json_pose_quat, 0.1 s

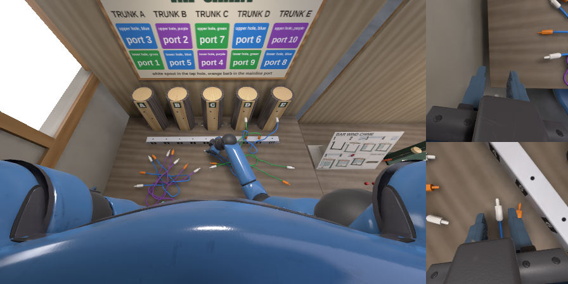R 477 22 930, 22 45 -86, 90 -45 0, 35. L 205 549 1092, 50 22 -84, -19 -92 -35, 35. Base. Head 0 62. Camera 95 0 1738, 47 0 -88, 0 -100 0
{"right": {"position": [0.477, 0.022, 0.930], "rotation": [0.138, -0.821, -0.508, -0.221], "gripper": 0.035}, "left": {"position": [0.205, 0.549, 1.092], "rotation": [0.150, -0.949, 0.138, -0.241], "gripper": 0.035}, "base": [0.000, 0.000, 0.000], "head": [0.000, 1.081]}

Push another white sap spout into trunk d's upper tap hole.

{"right": {"position": [0.477, 0.022, 0.926], "rotation": [0.135, -0.823, -0.507, -0.220]}}
